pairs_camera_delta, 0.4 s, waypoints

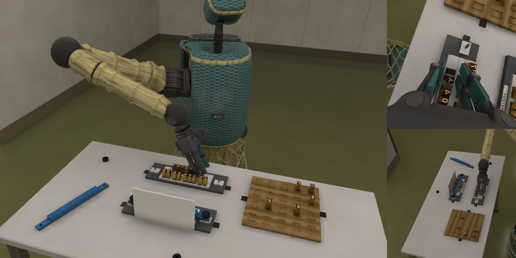R 28 146 1307, 39 86 34, -27 46 -85, 31. Base. Camera 1703, 2 -87 -49

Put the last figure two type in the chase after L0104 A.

position x=+2 y=-22 z=-13 | base forward=+0 left=+0 turn_left=+0.0
